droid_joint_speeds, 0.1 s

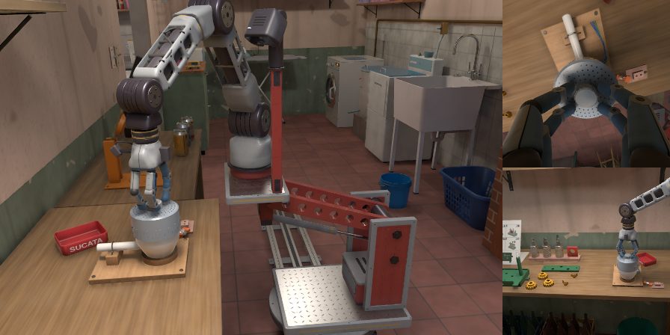R joints -62 29 92 0 59 168, 568 515 169, 0 0 -100, -27 -96 0, 34, tips 18 -25 147, 18 25 147, -18 25 147, -18 -25 146. Torso joints 370. Camera 391 1418 577, -6 -93 -35, -100 8 -3

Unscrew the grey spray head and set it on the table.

[0.00, 0.00, 0.00, 0.00, 0.00, 0.00, 0.73, 0.000, 0.000, 0.000, 0.000, 0.000, 0.000, 0.000, 0.000, 0.000, 0.000, 0.000, 0.000, 0.000]
